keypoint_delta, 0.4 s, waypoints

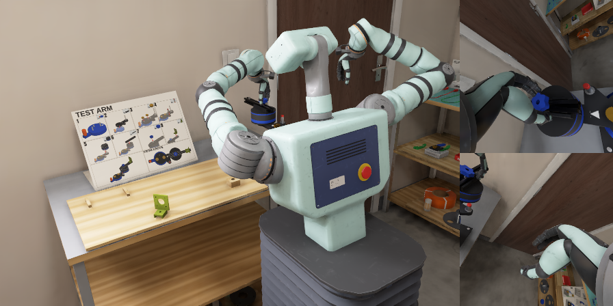R 396 371 1432, -1 100 0, -10 0 100, 46, tips 13 10 104, 17 68 105, 3 69 105. L 110 460 1526, 0 100 1, -37 1 -93, 42, tips 13 -12 105, 20 -66 105, 5 -67 105. Base. Camera 692, -2 41 91, 100 5 0

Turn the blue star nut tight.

R374524549524494480490506481t500500500i500500500m500500500 L488474484499501494500501503t500500500i500499500m500499500
